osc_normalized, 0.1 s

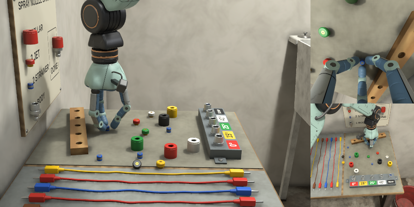R 520 -254 20, -1 0 -100, 98 21 -1, 15, tips 0 -15 147, 14 8 147, -13 8 147. Camera 229 575 373, 19 -92 -33, -98 -21 2

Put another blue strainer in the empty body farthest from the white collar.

[0.001, 0.000, -0.005, 0.000, 0.000, 0.000, 0.92, 0.000, 0.012, 0.000, -0.012, -0.003, 0.000, 0.011, -0.006, 0.000]
